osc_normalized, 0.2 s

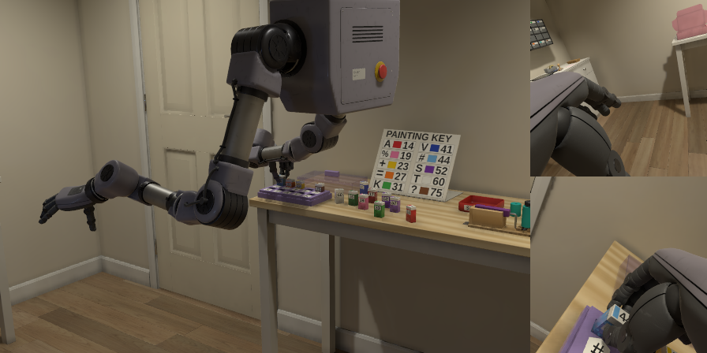R 595 -454 59, 7 -24 -97, 10 -96 24, 13, tips 14 31 124, 22 60 125, 5 60 125, -12 43 56, -28 40 51. L 532 435 123, 49 -8 -87, -72 -60 -34, 96, tips 15 12 123, 26 -105 124, 5 -106 125, -16 -106 122, -40 -102 103. Base. Camera -896 1216 572, 67 -71 -22, -73 -68 -3

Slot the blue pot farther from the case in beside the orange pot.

[0.010, -0.008, -0.027, 0.040, 0.035, 0.000, 1.00, 0.000, 0.000, 0.000, 0.000, 0.000, 0.000, 0.000, 0.000, 0.000, 0.000, 0.000, 0.000, 0.000, 0.000, 0.000, 0.000, 0.000, 0.000, 0.000, 0.000, 0.000, -1.00, 0.000, 0.000, 0.000, 0.000, 0.000, 0.000, 0.000, 0.000, 0.000, 0.000, 0.000, 0.000, 0.000, 0.000, 0.000, 0.000, 0.000, 0.000]
